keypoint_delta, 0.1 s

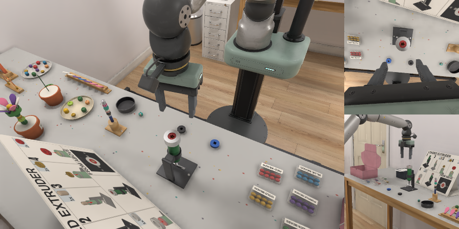R -21 362 343, 0 100 -1, -93 0 36, 64. Camera 611, -7 74 67, 100 9 0

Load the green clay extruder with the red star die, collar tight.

R503496504500500500500500500
